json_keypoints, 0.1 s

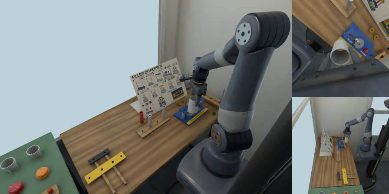R 328 -156 203, 1 1 -100, 87 -50 0, 55. Base. Camera -45 483 778, 62 -49 -62, -64 -77 -3
{"arm": {"points": [327.0, -156.8, 323.1, 295.3, -137.2, 203.0, 360.6, -174.9, 203.3]}, "base": [0.0, 0.0, 0.000]}

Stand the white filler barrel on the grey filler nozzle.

{"arm": {"points": [354.0, -197.2, 317.0, 323.2, -179.2, 196.9, 385.3, -215.1, 197.0]}}
